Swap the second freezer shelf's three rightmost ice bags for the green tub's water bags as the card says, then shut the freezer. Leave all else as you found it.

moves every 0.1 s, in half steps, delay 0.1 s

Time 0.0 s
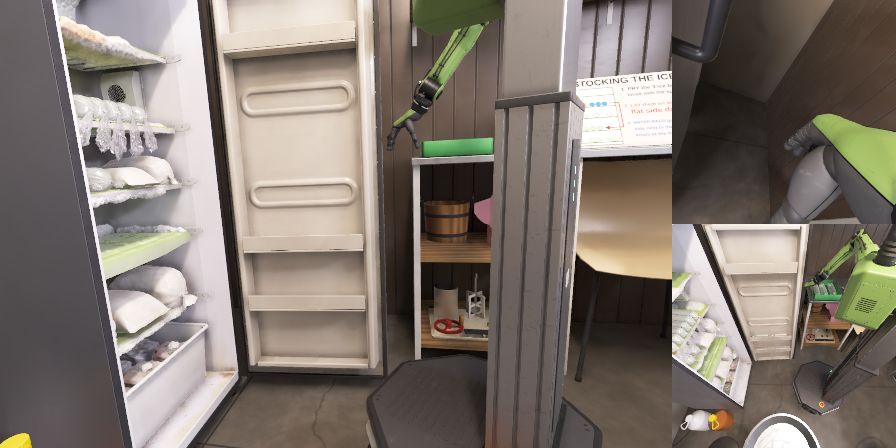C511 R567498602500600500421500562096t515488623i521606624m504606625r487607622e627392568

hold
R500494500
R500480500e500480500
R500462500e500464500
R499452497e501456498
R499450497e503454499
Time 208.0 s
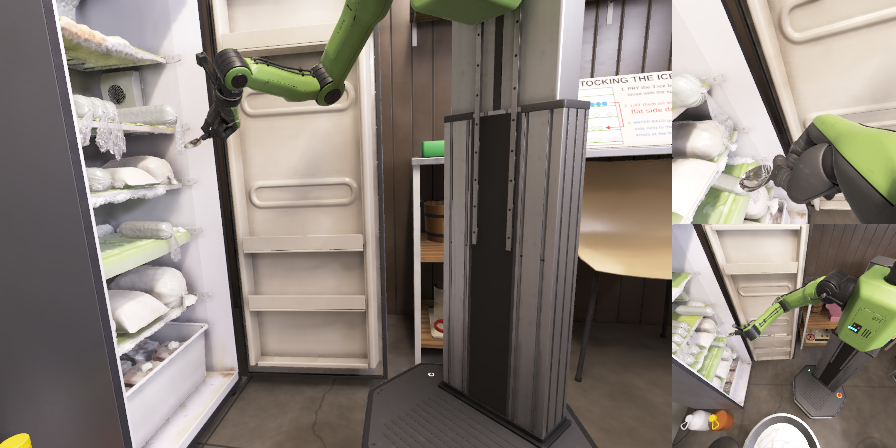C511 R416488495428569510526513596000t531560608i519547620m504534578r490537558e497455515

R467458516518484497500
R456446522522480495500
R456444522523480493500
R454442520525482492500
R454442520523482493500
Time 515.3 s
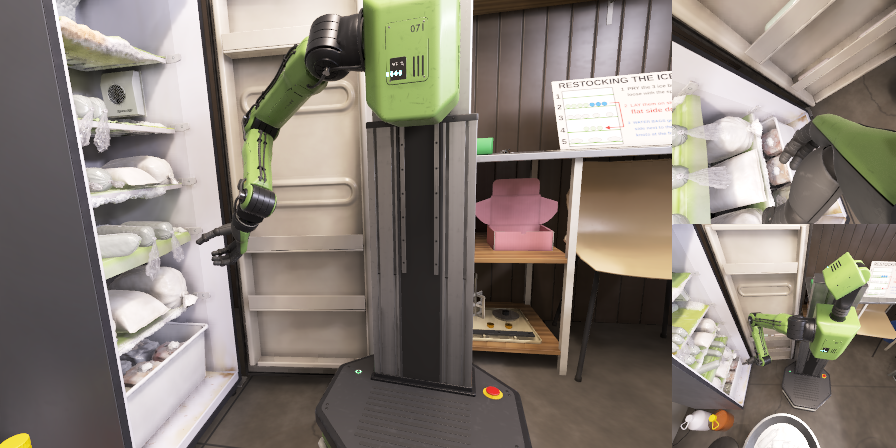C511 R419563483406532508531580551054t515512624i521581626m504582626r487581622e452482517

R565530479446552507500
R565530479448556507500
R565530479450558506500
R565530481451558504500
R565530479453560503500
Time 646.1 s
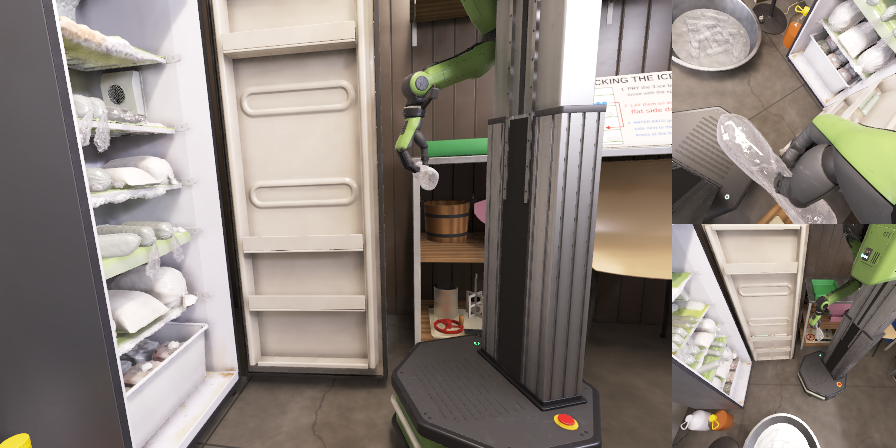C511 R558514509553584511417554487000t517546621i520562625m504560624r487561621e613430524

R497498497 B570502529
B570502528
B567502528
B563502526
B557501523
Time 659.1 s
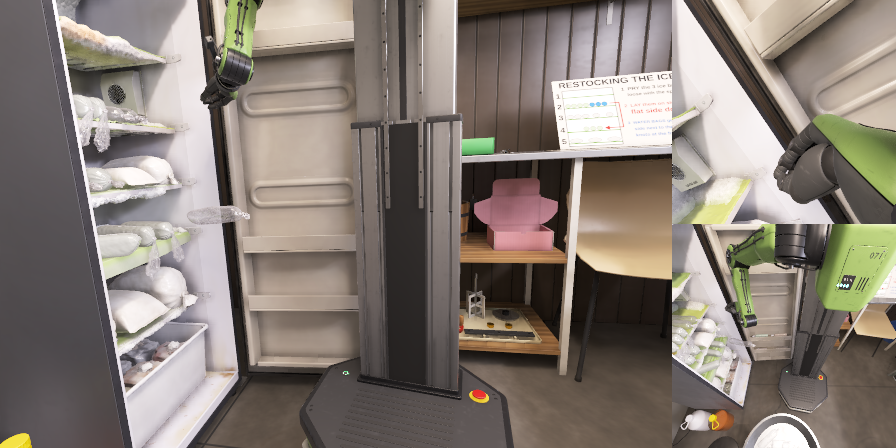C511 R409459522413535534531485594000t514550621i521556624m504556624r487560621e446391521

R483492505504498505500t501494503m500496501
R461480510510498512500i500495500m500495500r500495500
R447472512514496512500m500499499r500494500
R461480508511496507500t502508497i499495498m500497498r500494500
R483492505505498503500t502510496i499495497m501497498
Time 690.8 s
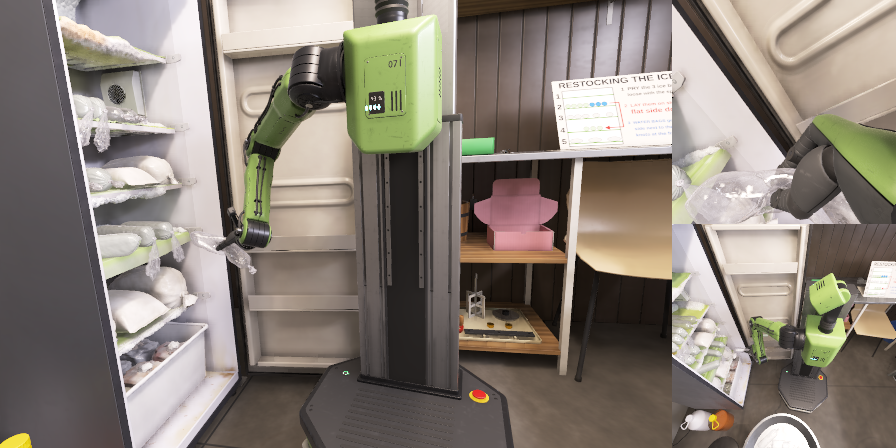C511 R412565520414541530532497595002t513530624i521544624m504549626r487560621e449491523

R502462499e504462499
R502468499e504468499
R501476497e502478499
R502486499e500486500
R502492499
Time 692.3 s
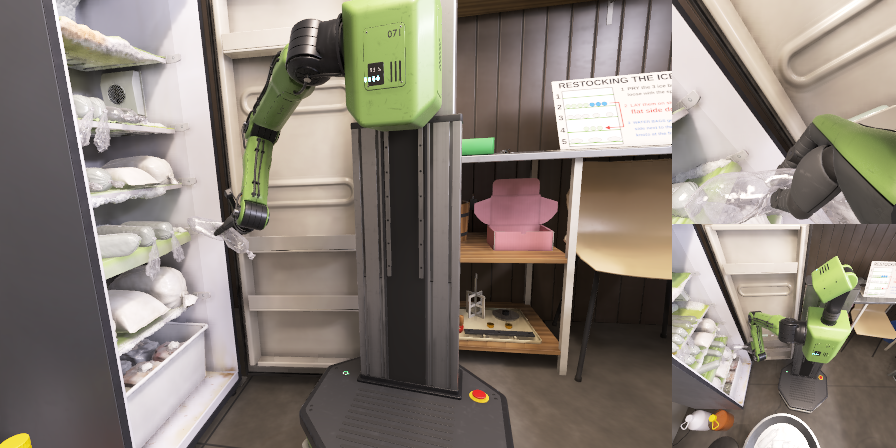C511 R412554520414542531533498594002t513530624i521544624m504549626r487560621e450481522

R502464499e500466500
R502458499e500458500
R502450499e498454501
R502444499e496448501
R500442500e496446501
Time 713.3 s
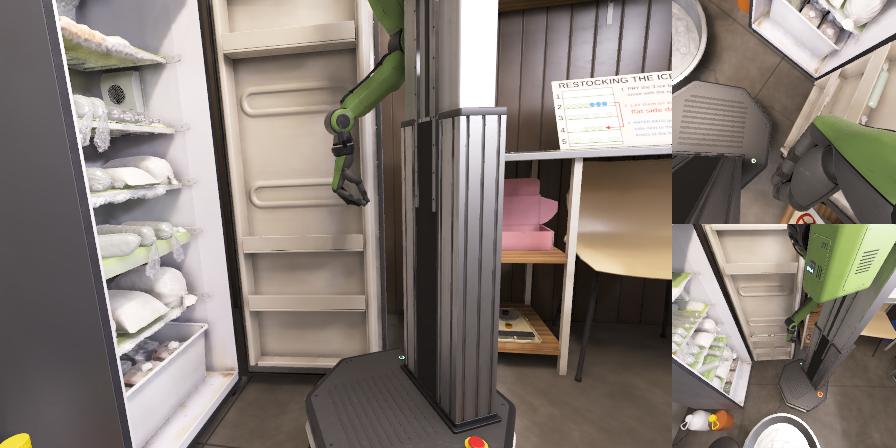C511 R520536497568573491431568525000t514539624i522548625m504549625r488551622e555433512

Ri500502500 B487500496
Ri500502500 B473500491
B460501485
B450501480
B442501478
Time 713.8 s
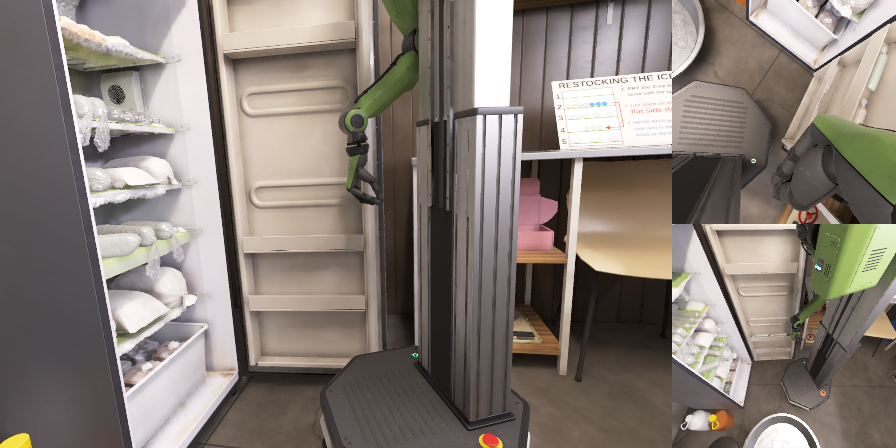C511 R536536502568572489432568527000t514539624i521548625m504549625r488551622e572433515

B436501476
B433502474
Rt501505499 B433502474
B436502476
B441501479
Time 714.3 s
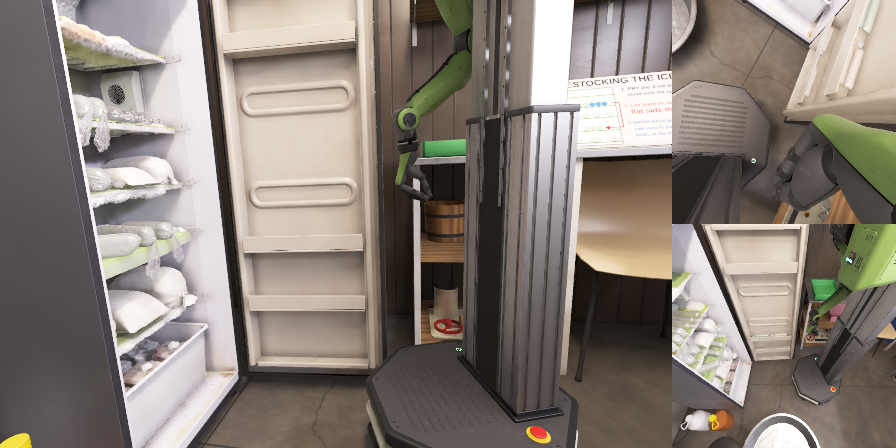C511 R573536509566573483434568533000t514539624i521548625m504549625r488551622e610433519

B448501482
B459501485
B471501489
B484500495
R494500499
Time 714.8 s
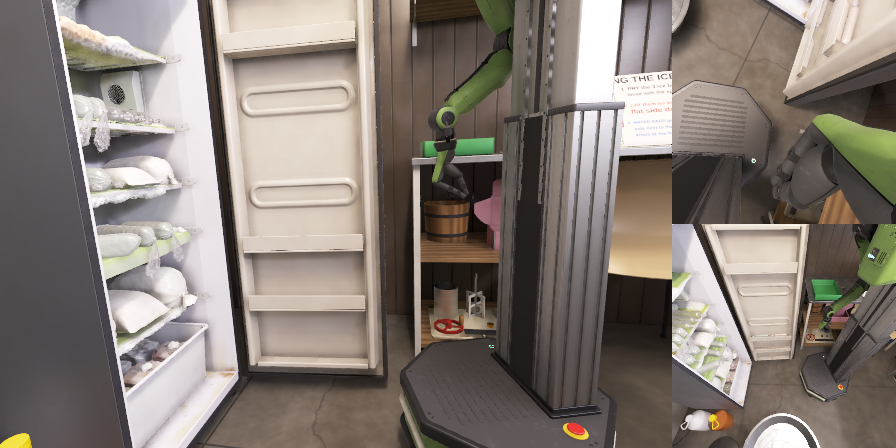C511 R595536512565573479436568536000t514539624i521548625m504549625r488551622e631433520

hold
hold
Rt501504499
hold
hold
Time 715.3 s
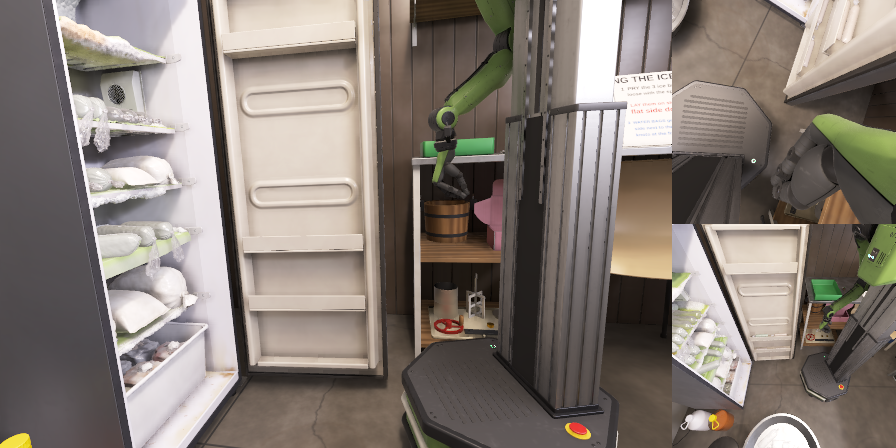C511 R594536512566573479436568536000t514539624i521548625m504549625r488551622e631433520

hold
hold
R482490530506508513500
R467480562511518526500
R456474583513522534500t500504498
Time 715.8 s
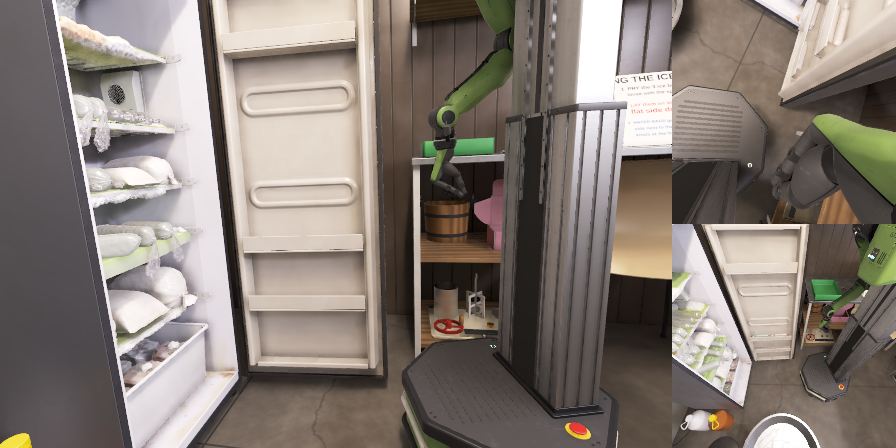C511 R590534518558579479433561543000t514539624i521548625m504549625r488551622e633431524

R451472588511522536500
R447468592509518538500
R449466592505516537500
R449464592503512537500
R449462592499510534500
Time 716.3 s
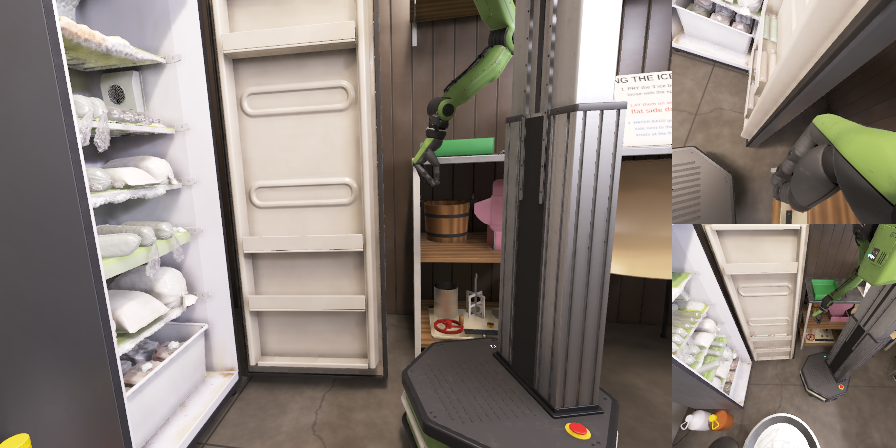C511 R576527540526594477425534557000t514539624i521548625m504549625r488551622e636422544

R447462592498508532500
R447460592494504531500
R445458589492502529500
R445456589488500527500
R442454587487496524500
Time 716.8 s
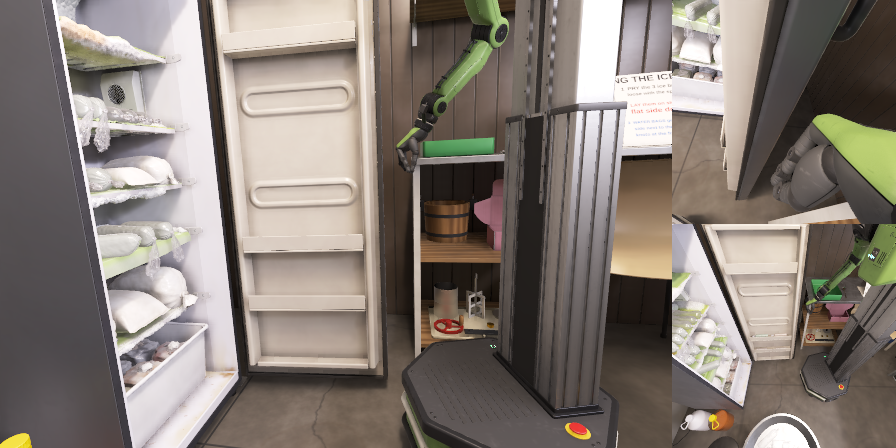C511 R561516563499595470421518558000t514539624i521548625m504549625r488551622e629410568

R442454583487494522500t501504499
R441450579485490518500
R441446575486488516500
R440438568486482516500
R437434562488478514500
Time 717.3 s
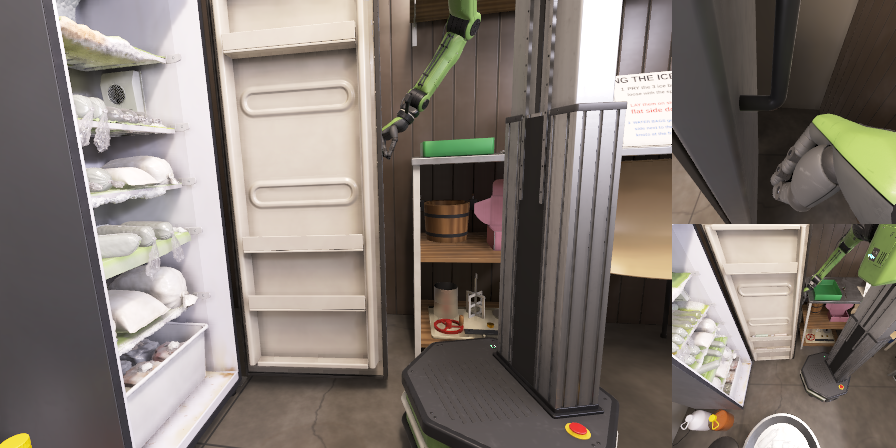C511 R545501582488589456413511547000t514539624i521548625m504549625r488551622e613396585

R436428554488476514500
R435424544486478514500
R437418534484476514500
R438414522482476514500
R440410510480476513500
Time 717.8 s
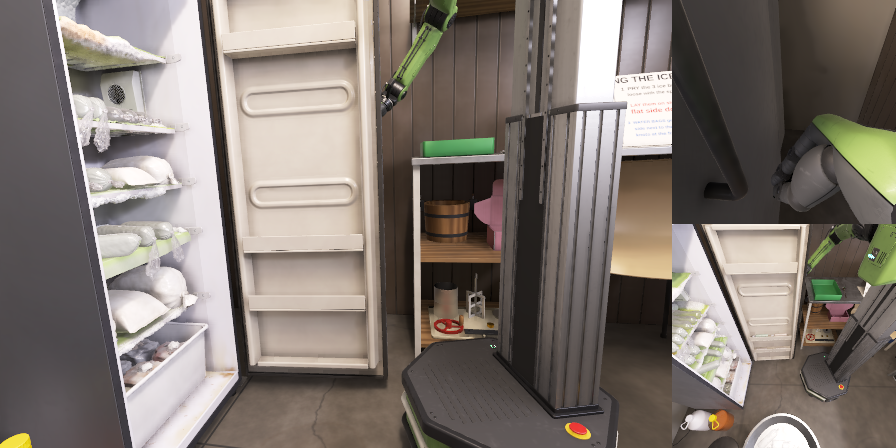C511 R527478592489580441403505524000t514539624i521548625m504549625r488551622e597386593

R443408500478476513500
R447406493478476513500
R449404487478476511500
R452404483480476511500
R454404480480476513500
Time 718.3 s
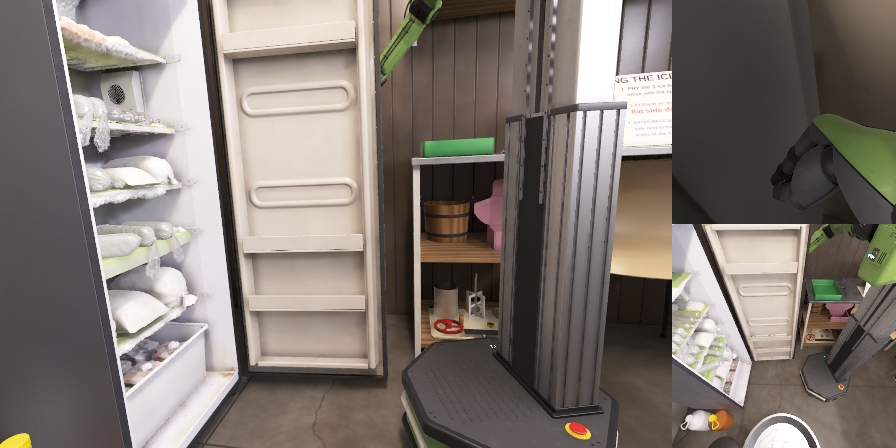C511 R515456590496568426400498504000t514539624i521548625m504549625r488551622e585378595

R458410480482480514500
R466420483486482510500
R481452489491490507500
R493480495
hold
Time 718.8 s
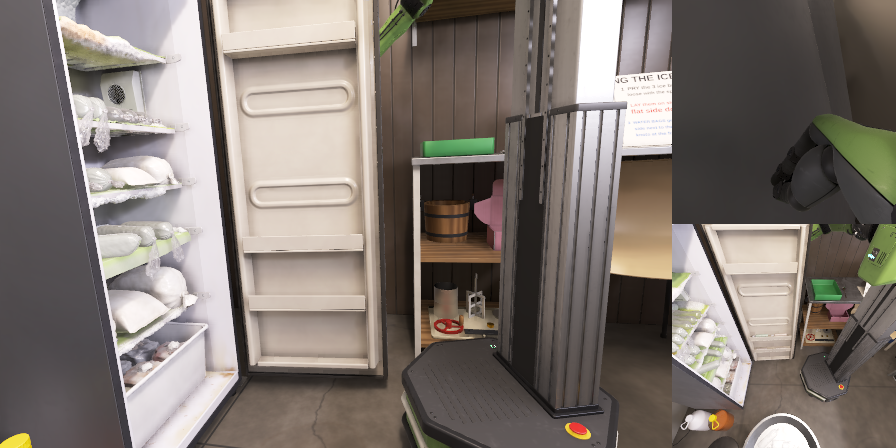C511 R508439586500560420401490492000t514539624i521548625m504549625r488551622e580374596

hold
E502499
E517498
E545497
E581495
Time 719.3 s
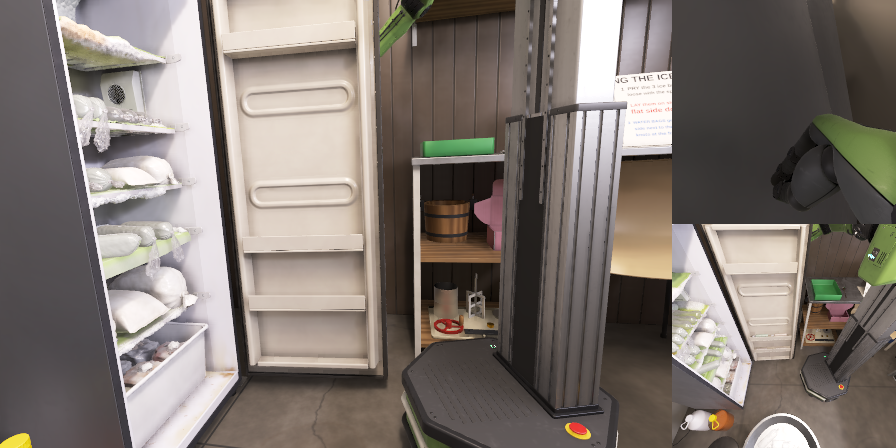C511 R508439586500559420401490493000t514539624i521548625m504549625r488551622e580374596

E612493
E632491
E636491
E625492
E599494
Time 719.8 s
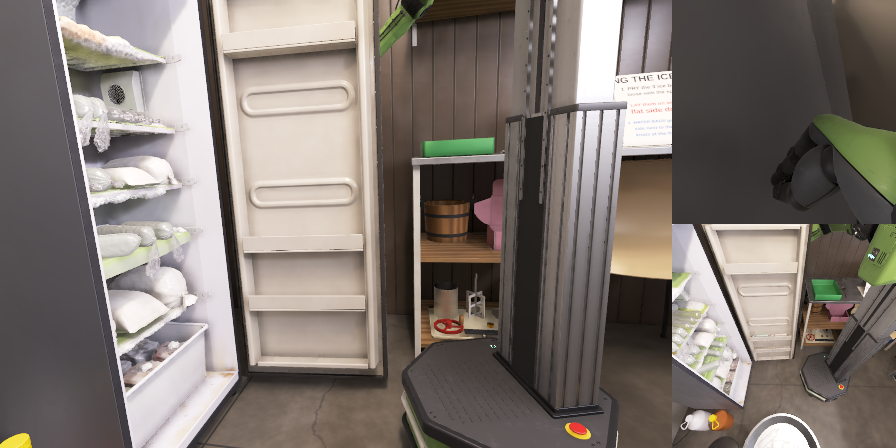C511 R508439586500559420401490493000t514539624i521548625m504549625r488551622e580374596

E563496
hold
hold
hold
hold
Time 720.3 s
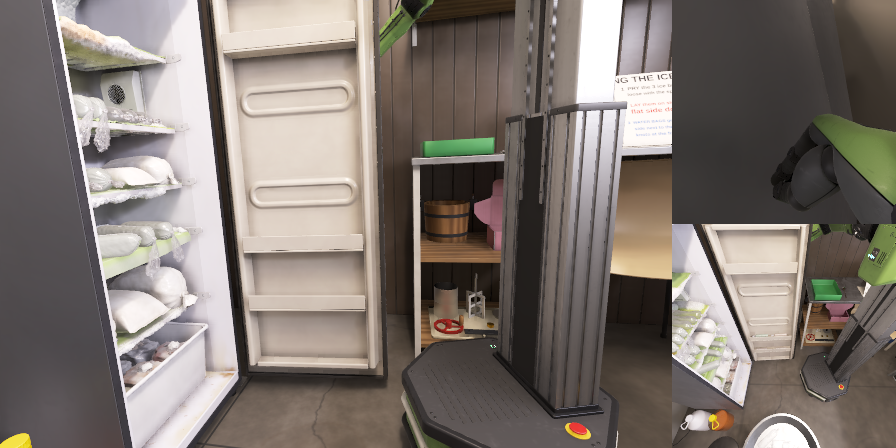C511 R508439586500559420401490493000t514539624i521548625m504549625r488551622e580374596

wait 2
R502504487498498501500
R504510475498496504500
R505512469496496505500
R505510469497496506500
R503510468495496507500
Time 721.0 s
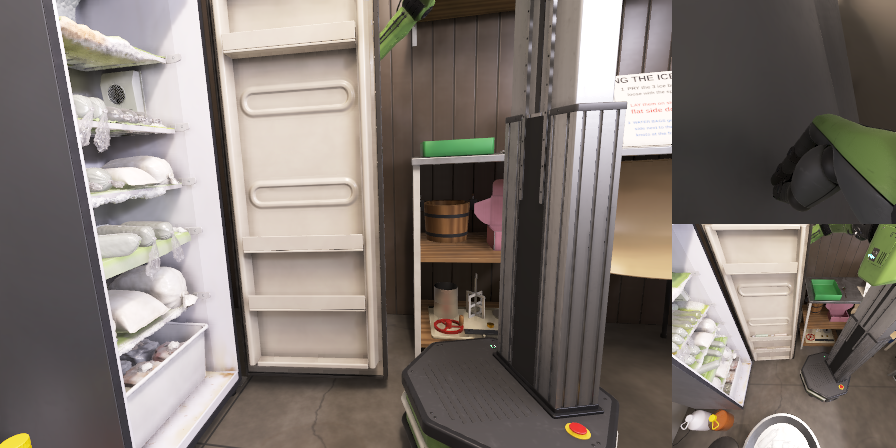C511 R509442580500557418401486490000t514539624i521548625m504549625r488551622e582376596

R503510468495498507500
R503508468497498506500
R505506469498496508500
R506508466499496510500
R505510465498496513500
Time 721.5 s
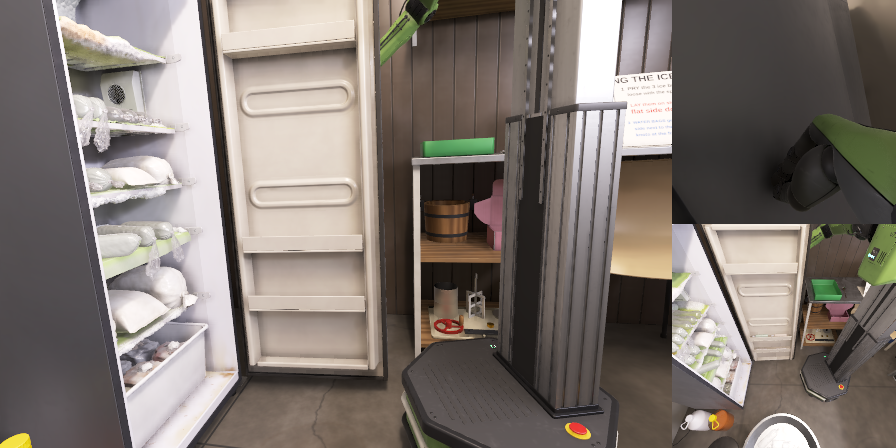C511 R510444573499555416403479488000t514539624i521548625m504549625r488551622e585380595

R503508461499496514500
R501510458500496516500
R498516444497500523500
R491520429494506526500
R486522416495512528500
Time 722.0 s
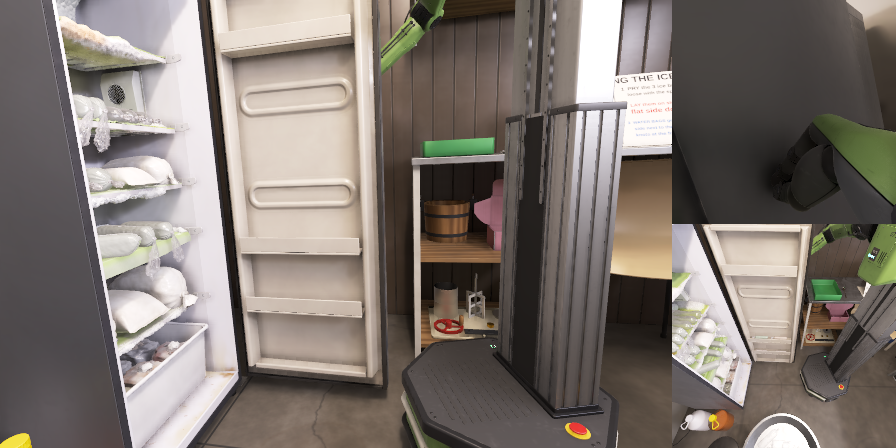C511 R510447560489552415408463489000t514539624i521547625m504549625r488551622e591389592

R481518412498514529500
R477514412502516527500
R475508413502516524500
R473500417504518523500
R471494418505520520500
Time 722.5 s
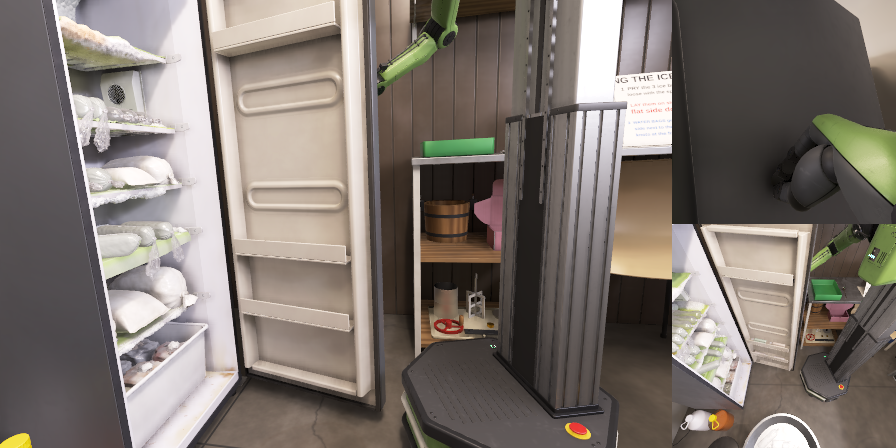C511 R503450538466547418418442501000t514539624i521548625m504549625r488551622e599406583

R469486419507522517500
R467476419508522514500
R465466423510522513500
R466460432509522508500
R464468445505528504500
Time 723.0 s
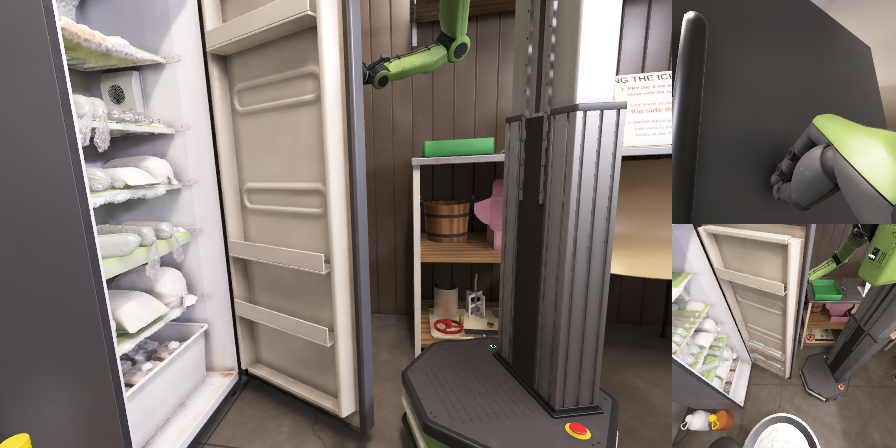C511 R494443519445547431428432511000t514539624i521548625m504549625r488551622e605420570

R462484455499534498500
R463502459492536493500
R463512456486534487500
R460524451481534483500
R455528445484530479500
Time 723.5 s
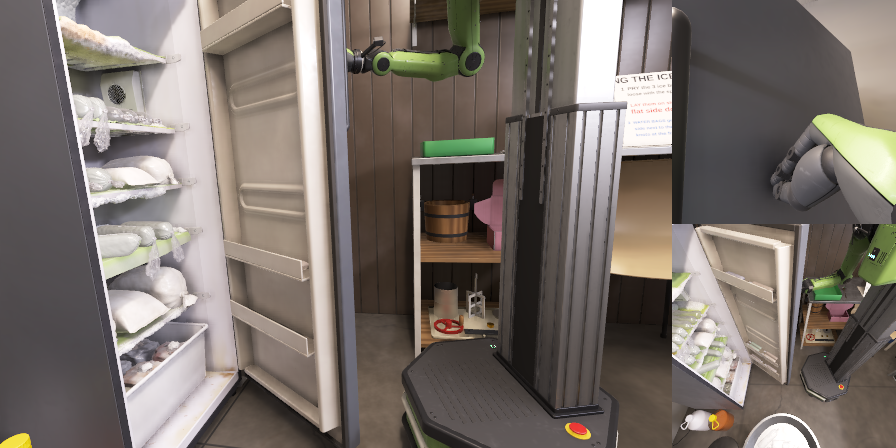C511 R484443508430547446430440539000t514539624i521548625m504549625r488551622e606439540

R449520439488522479500
R442504436492514482500
R435484452495508491500i501502500
R428470472i501502500
R422466489501500506500
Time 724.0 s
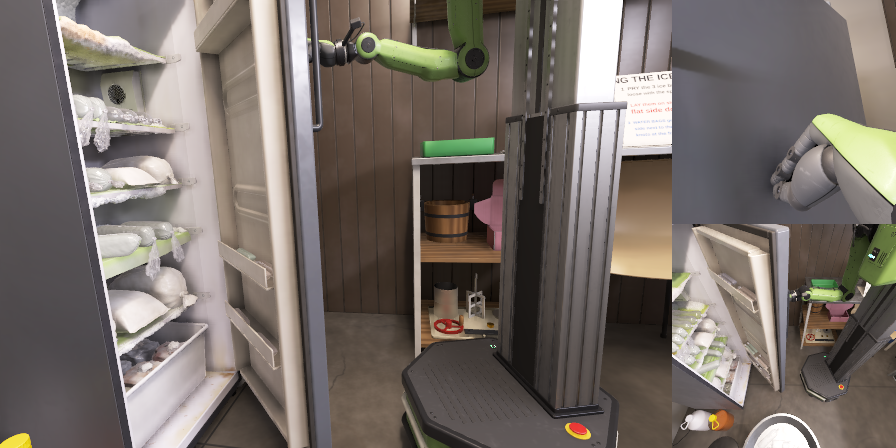C511 R467442494429551452430451551000t514539624i522547625m504549625r488551622e592446513

R422464497502500511500
R422466497506500518500
R425466495511500524500
R430470494519500528500t501503499i500504501
R434476497528502528500
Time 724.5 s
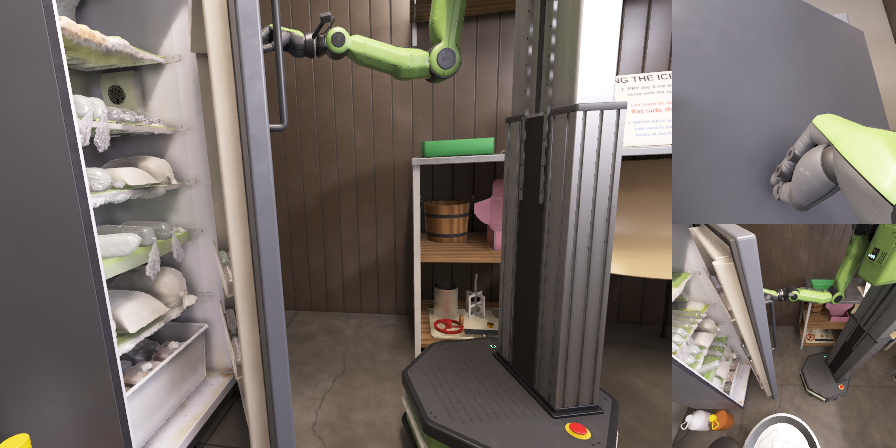C511 R449434493421542455439436546000t513539624i522547625m504549625r488551622e573445511

R439482498531504526500
R439486498535506524500
R436490493535506521500
R432492486536508518500i501504501
R425496478537508516500t501504499
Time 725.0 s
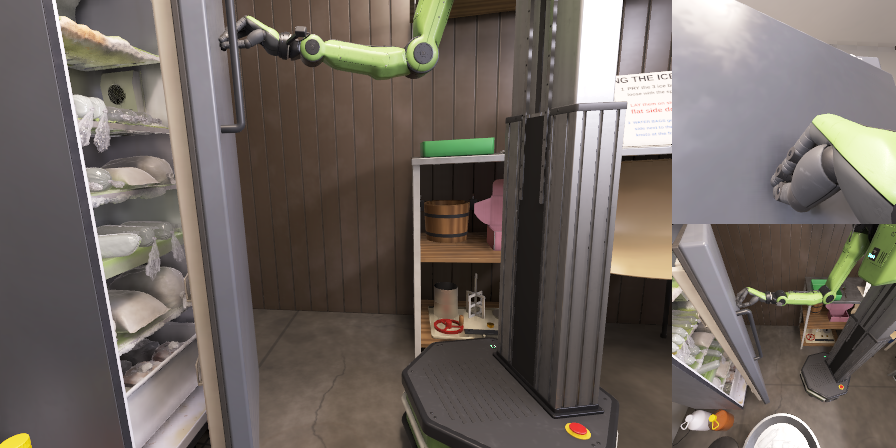C511 R433430492411536471457413525000t513538624i521546624m504548625r488551622e557441509

R422500476539510515500i501505501m500501500
R418500474539510512500i501505501
R421498474537510509500i501504501
R433498476531508505500r500501500
R449500479523506503500
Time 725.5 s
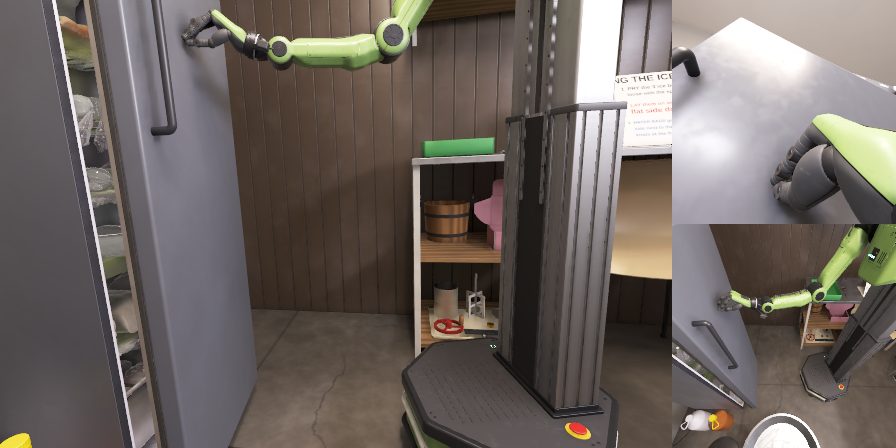C511 R411430486406532491468405497000t513539624i522548625m504550625r488551622e537430503

R462500483516504500500i500503500
R469500483513502499500i500503500
R474502483513502499500i500503500
R476502482513502499500
R484502488i501503500
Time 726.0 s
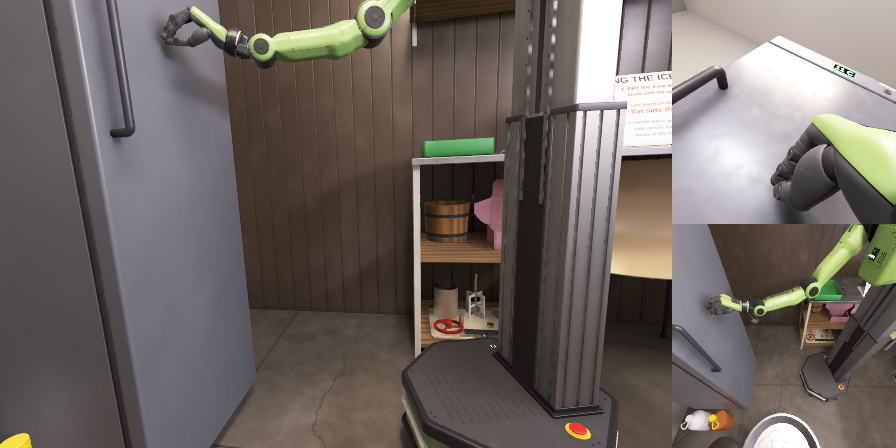C511 R405430482405532497468406487000t513539624i521548625m504550625r488551622e527421500

Ri501503500
Ri501503500
Ri500503500
R504502500t501502499i500503500
R530512499t500494501i501513503m500509502r499509502
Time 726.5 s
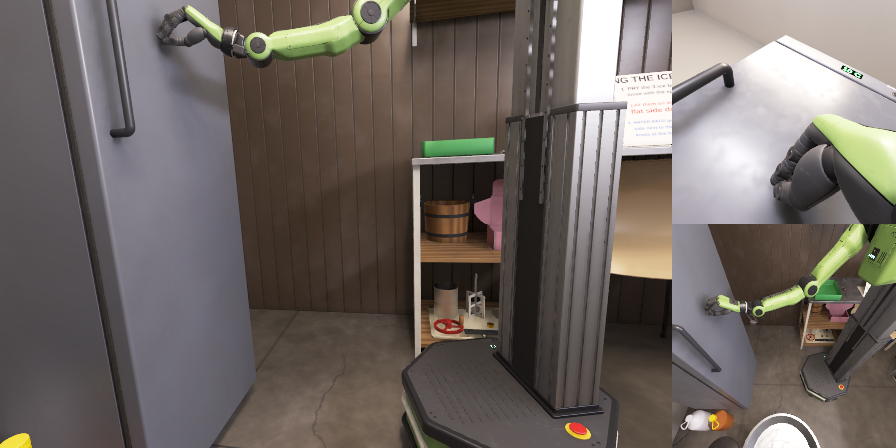C511 R404430481406533497468406486000t513539623i522548625m504550625r488551622e526421500

R560522500500502500500t500478501i502528503m500521502r499522502
R583530500t500468501i501534502m500531501r500533500
R591526501498502501500t501473500i500527499m500523499r501525499
R591528501498502501500i499517497m500515499r501514498
R588530500500504500500t501495499i499507498m500508499r500505499
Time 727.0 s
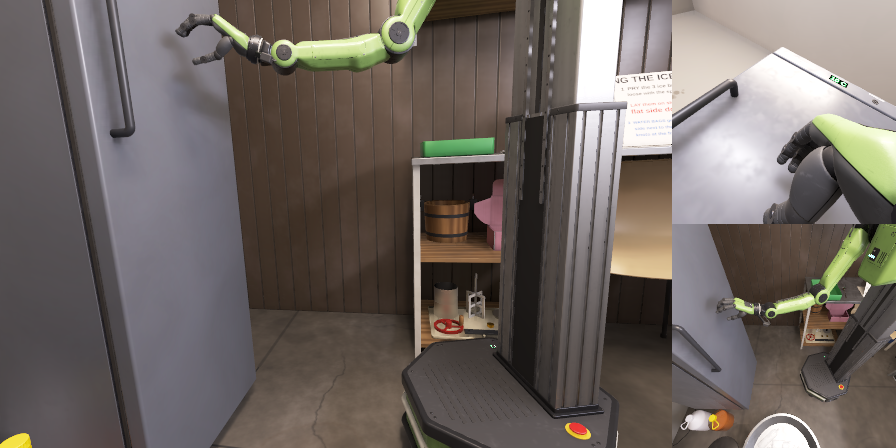C511 R426437482406533499467406487061t514507624i522585626m504582626r488584622e548436499

R587532498500504500500
R585530499498504501500
R583528500497504499500
R574524501497504499500
R546516499t501501501i499499500
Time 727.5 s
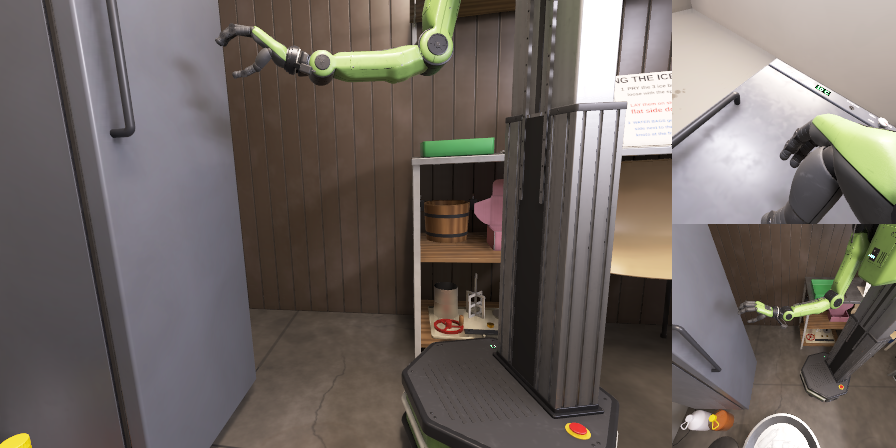C511 R447445482406534502466406490064t514507624i522587626m504585625r487586622e570443496

hold
R500502500
hold
R500500500
hold
